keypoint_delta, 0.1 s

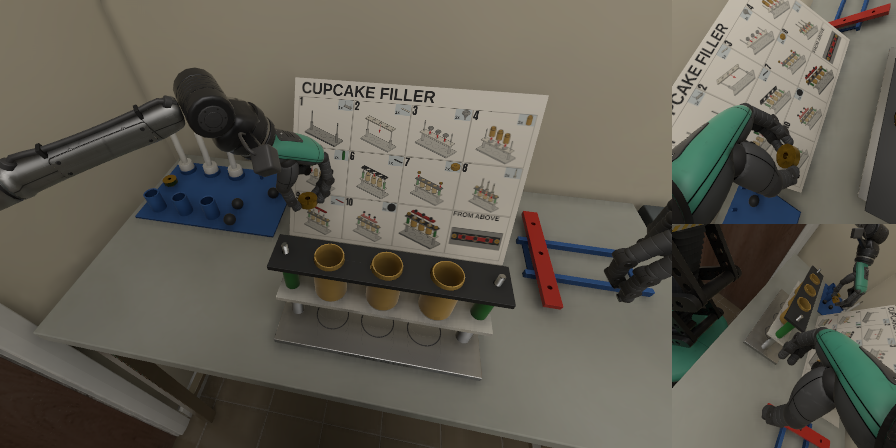R 347 314 178, 0 100 -1, -99 0 16, 63, tips 15 7 124, 24 85 125, 6 86 125, -10 41 66, -21 39 60. L -53 368 385, 0 100 0, -81 1 -58, 25, tips 15 -26 124, 23 -66 125, 6 -66 125, -10 -43 56, -22 -42 51. Base. Head 11 43. Camera 1321, -1 75 67, 100 2 0

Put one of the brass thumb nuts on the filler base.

R500500500505500499496500501t500500500i500499500m500499500r500500500l500500500 L543484468513501510491501491t501485496i499507498m500508497r500501500l501501500 B500500500
